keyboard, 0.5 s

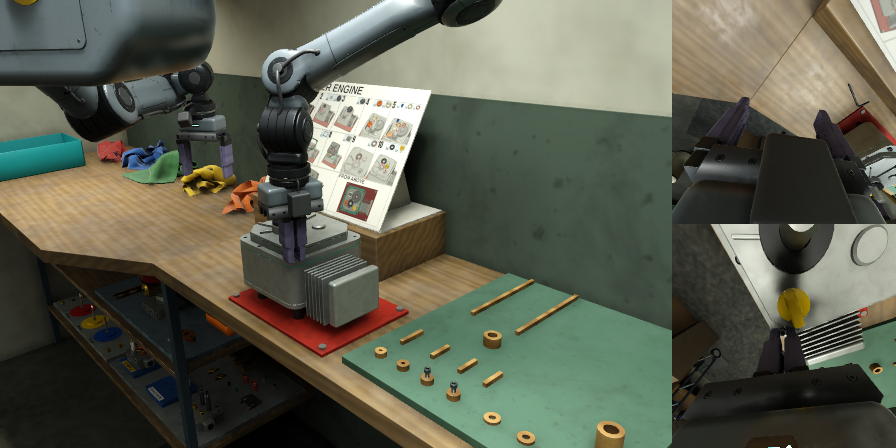R -84 375 898, -1 100 0, 89 1 45, 9. L -304 328 1286, 0 100 0, 94 0 -34, 94. Base. Camera 521, -1 34 94, 100 4 0

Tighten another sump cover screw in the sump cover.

R> a10 e59 z15
